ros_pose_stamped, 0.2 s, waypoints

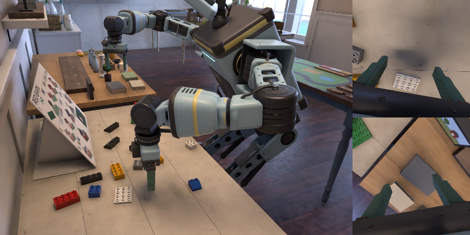R 559 -304 179, 1 0 -100, 95 -32 0, 77. L 484 442 59, 0 -1 -100, -1 100 -1, 86. Base. Camera 550 1077 561, -20 -88 -44, -98 21 3
right_pose: {position: {x: 0.5592, y: -0.3036, z: 0.1787}, orientation: {x: -0.813, y: -0.582, z: -0.004, w: 0.000}}
right_gripper: {position: 0.0774}
left_pose: {position: {x: 0.4841, y: 0.4424, z: 0.0594}, orientation: {x: -0.003, y: 1.000, z: -0.003, w: 0.000}}
left_gripper: {position: 0.0858}
base: {forward: 0.0000, left: 0.0000, turn_left: 0.000}

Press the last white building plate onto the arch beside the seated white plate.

right_pose: {position: {x: 0.5590, y: -0.3042, z: 0.1787}, orientation: {x: -0.813, y: -0.582, z: -0.004, w: 0.000}}
left_pose: {position: {x: 0.4839, y: 0.4419, z: 0.0598}, orientation: {x: -0.004, y: 1.000, z: -0.003, w: 0.001}}
base: {forward: 0.0224, left: 0.0244, turn_left: -0.037}
